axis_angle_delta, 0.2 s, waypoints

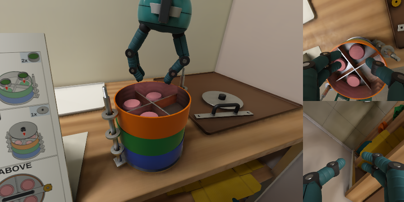R 461 -326 143, -1 -1 -100, 9 100 -1, 30, tips 0 -24 145, 12 23 146, -12 23 147. L 434 140 174, 4 17 -98, 33 -93 -15, 45, tips 0 32 146, 12 -30 147, -12 -31 147. Base. Head 24 30. Camera 191 37 260, 79 36 -50, 41 -91 0

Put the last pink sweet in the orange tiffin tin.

right position: 0.0 0.0 0.0; gripper: 3.0; thumb: 0.0 0.0 0.0; index: 0.0 0.0 0.0; middle: 0.0 0.0 0.0
left position: -0.9 3.0 2.4; rotation: -0.75 0.04 0.66 1.6; gripper: 4.7; thumb: 0.0 0.1 0.0; index: 0.0 -0.1 0.0; middle: 0.0 -0.2 0.0
base: 0.0 0.0 0.0
